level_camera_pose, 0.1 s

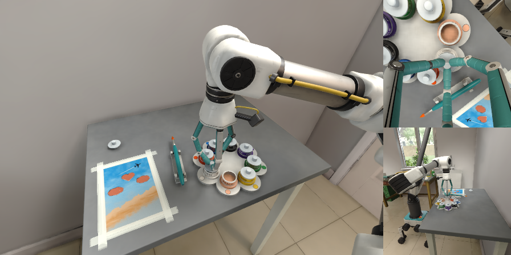R 60 386 337, 0 100 0, -83 0 -55, 8, tips 0 -10 198, 9 5 199, -9 5 198. Base. Camera 441, 1 62 79, 100 -1 0
R515597334500600500417500445008t500500500i500500500m500500500 B500500500

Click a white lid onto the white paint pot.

R515599334500600500417500445000t500511496i486493495m514491494
